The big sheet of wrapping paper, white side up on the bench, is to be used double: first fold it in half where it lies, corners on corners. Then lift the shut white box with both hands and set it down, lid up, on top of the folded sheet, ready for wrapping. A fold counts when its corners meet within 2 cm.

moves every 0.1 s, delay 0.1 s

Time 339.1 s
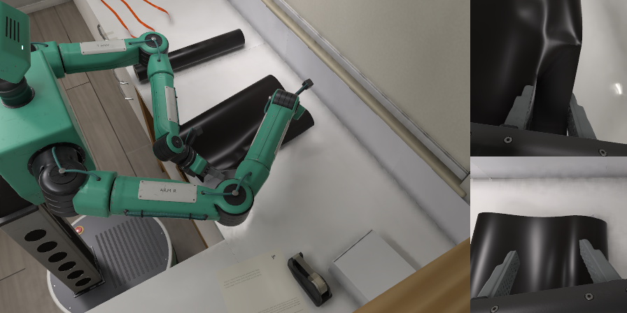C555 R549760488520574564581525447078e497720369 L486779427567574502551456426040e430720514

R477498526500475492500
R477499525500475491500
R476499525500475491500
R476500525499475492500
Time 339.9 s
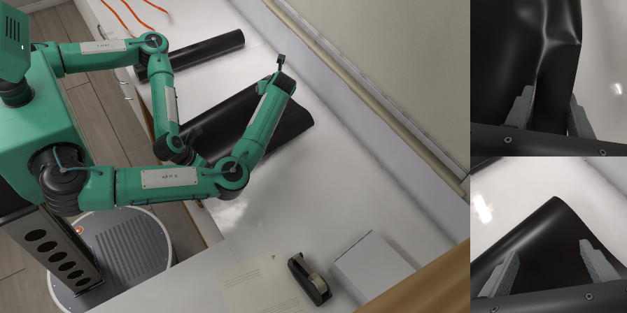C555 R531761509489574567599502513078e494724390 L486779427567574502551456426040e430720514

R491533510500496498500
R494538508
R495536507
R495529505
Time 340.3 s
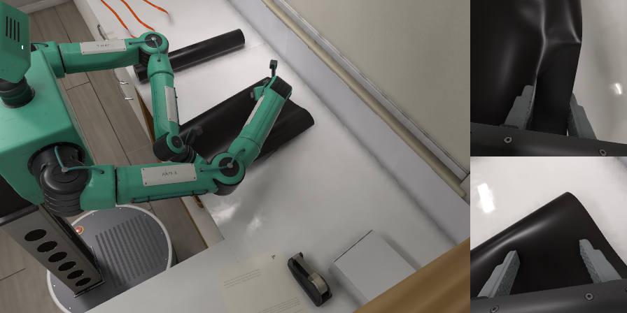C555 R527774514485574565598500522078e491730396 L486779427567574502551456426040e430720514

R497519503
R498509501
hold
hold
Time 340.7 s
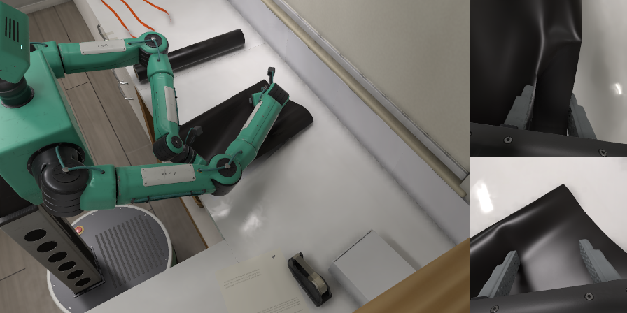C555 R526782515486574566598499522078e489734398 L486779427567574502551456426040e430720514

hold
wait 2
L501494496499500501525
L502485494499500501530
L497477496
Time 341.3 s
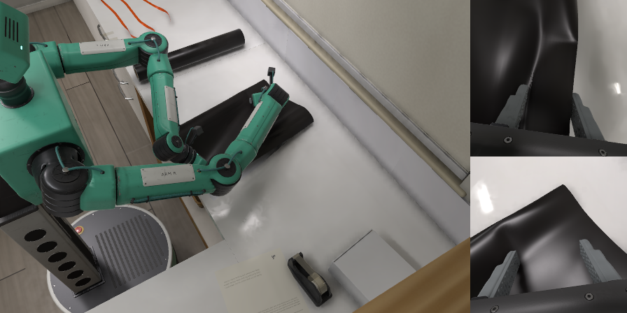C555 R526782516486574566598499522078e489734398 L487777426567575502551456426063e430720514

L490473501e500484506
L483472505e499482508
L478472506e498483510
L473473506
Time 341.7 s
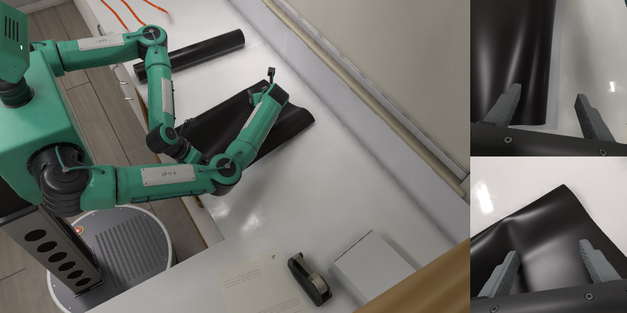C555 R526782516486574566598499522078e489734398 L482767426566575502551456426070e430714515

L473476505
L482485503
hold
hold
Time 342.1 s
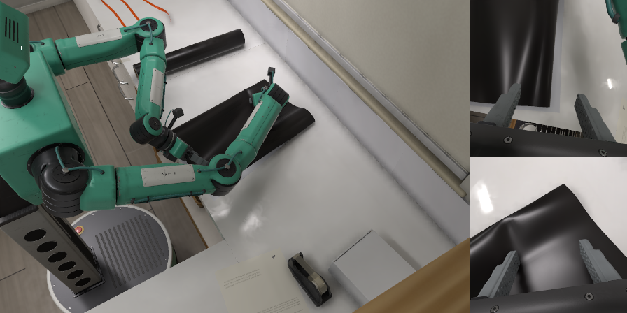C555 R526782516486574566598499522078e489734398 L473759428566575502551456426070e430709518

hold
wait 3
L499500502
hold
hold
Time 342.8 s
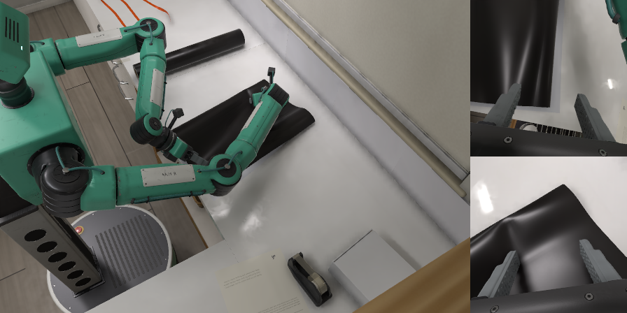C555 R526782516486574566598499522078e489734398 L473759428566575502551456426070e430709519

hold
L489499519500500499482
L479500538501500499463e482497537
L473500549e475495546
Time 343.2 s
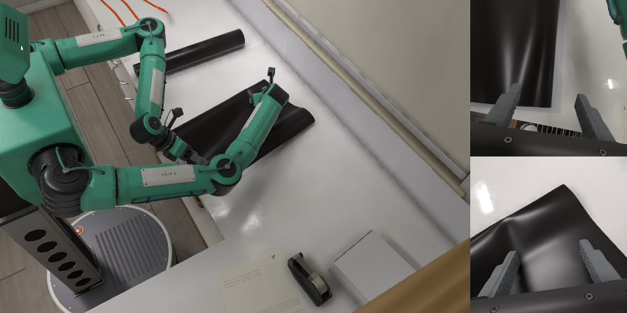C555 R526782515486573566598499522078e489734398 L472759430567575502551456426070e428709521

L473500549500500499465e470496548
L474500548501500499500e467497548
L475501546501500499487e465497544
L477507541501500499500e466501538
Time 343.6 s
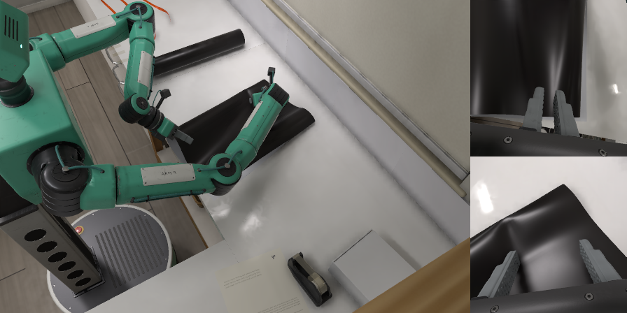C555 R526782516486574566598499522078e489734398 L461759450568573502550456426014e417707541

L481511535e468504532
L486523524e476512523
L491531515
L494537509
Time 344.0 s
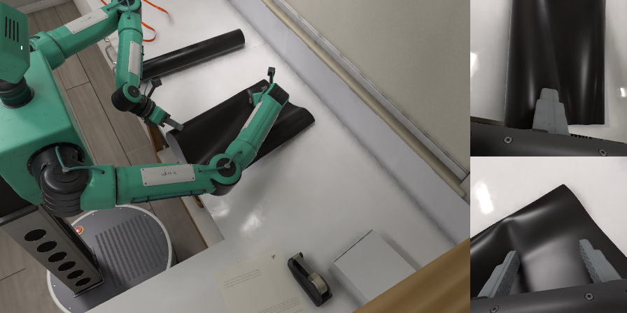C555 R526782516486574566598499522078e489734398 L453764465569573502550456425000e404709554

L495537507e490525505
L496531506e492519503
L497522504e495511502
L498512502e497506501
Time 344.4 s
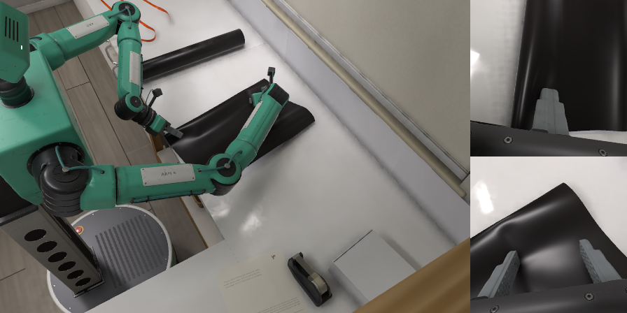C555 R526782516486574566598499522078e489734398 L451779468569573503550456425000e400719556

Le498503501
hold
hold
hold
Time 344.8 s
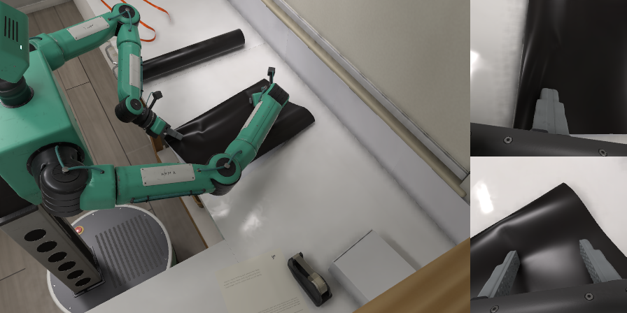C555 R526782516486574566598499522078e489734398 L451781469569572503549455425000e399721556

hold
R499489500
R499472500
R502461499499503500500
R505466496499507500500
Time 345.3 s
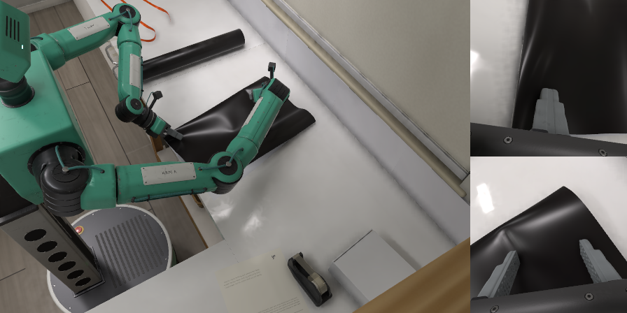C555 R527775516486574565598500521078e490732398 L451781469569572502549455425000e399721556

R511477492499513500500
R517488489498519500500
R520496486497523501500
R521499485497525501497
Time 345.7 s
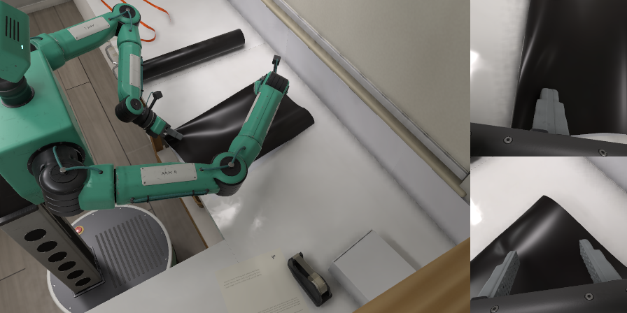C555 R532767512500576565600500500078e493725393 L451781469569572502549455425000e399721556

R521500485497525501500
R521500485497525500500
R522500484497525500500
R521500483497525500500
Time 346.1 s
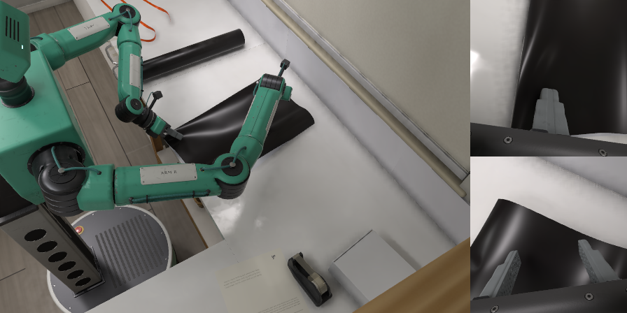C555 R541767506522578558593500464075e495720388 L451781469569572503549455425000e399721556

R520500483497525501500
R520500483497526501497
R520501483497526501500
R518499484497524500500
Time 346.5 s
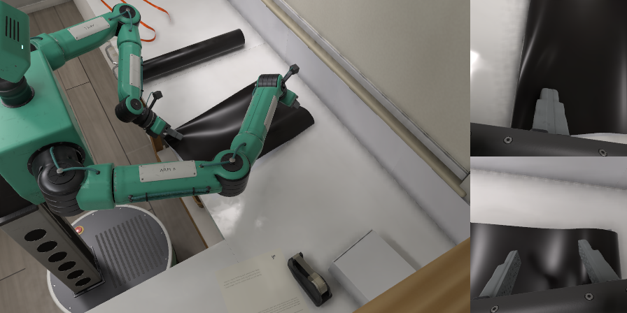C555 R551768499540581544574500433072e496716388 L451781469569572503549455425000e399721556

R511499490498515500500
R504499496
hold
hold
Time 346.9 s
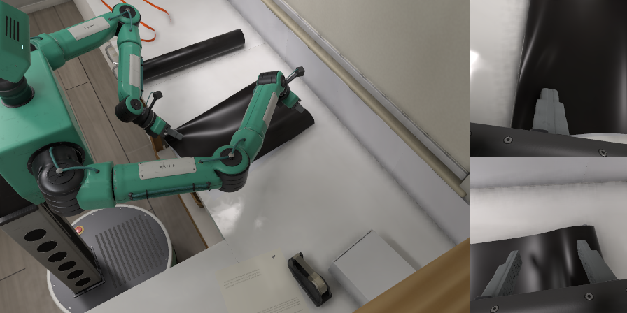C555 R555767496546582534561498421072e496715390 L451781469569572503549455425000e399721556

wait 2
R500512500
R501524500
R501531500
R501527500
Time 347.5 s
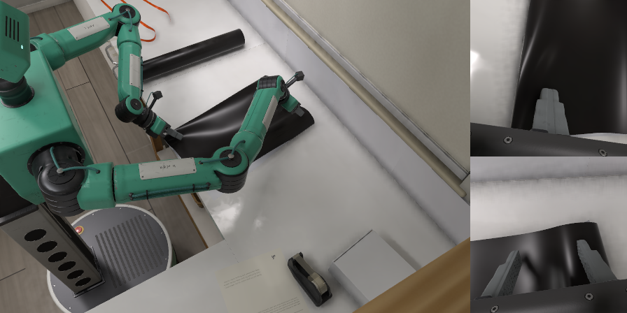C555 R555774496546582534561498421072e495717391 L451781469569572503549455425000e399721556

R500521500
R500513500
R499506500
hold
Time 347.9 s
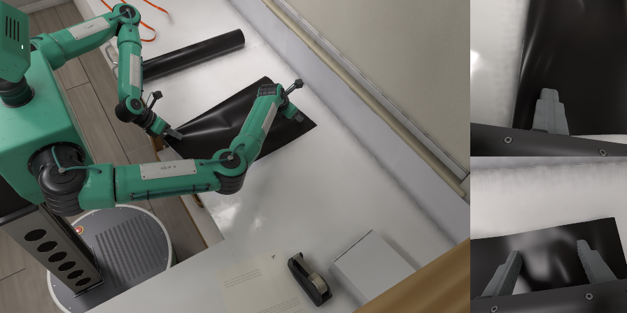C555 R556782496546582535561499421072e494722393 L451781469569572503549455425000e399721556

hold
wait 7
R498502501499500500492
R496502502499500500490
R496502503499500500491
